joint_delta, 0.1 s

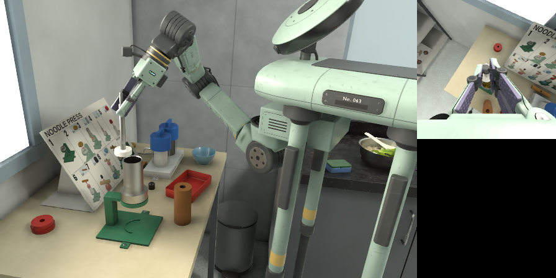R joints 13 114 -43 110 -79 100 54, 500 343 385, 35 48 -80, 80 -59 0, 13. Torso joints 618. Base. Camera -143 907 644, 51 -77 -37, -82 -57 4

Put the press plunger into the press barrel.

R524484522535521508502494
